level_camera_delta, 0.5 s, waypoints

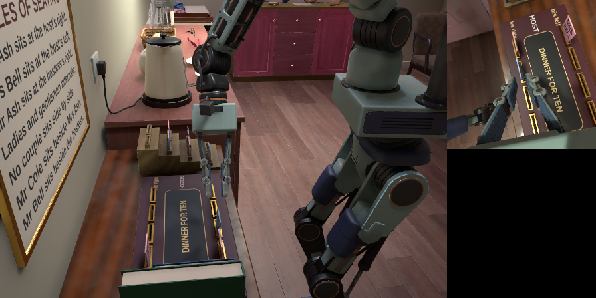R -10 458 693, 5 88 -48, -99 -1 -12, 22. Base. Camera 483, 1 46 89, 100 -1 0

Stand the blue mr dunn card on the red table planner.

R481493689480501497500 B500500500
